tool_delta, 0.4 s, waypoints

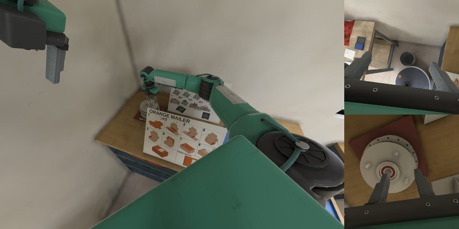R -143 563 629, 0 100 1, 88 0 -48, 47. L -247 96 151, -56 81 -21, 25 40 88, 110. Base. Head -30 49. Camera 714, 0 75 66, 100 0 0

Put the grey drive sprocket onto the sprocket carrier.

R534647488500498487500 L498501498500500500500 E501500
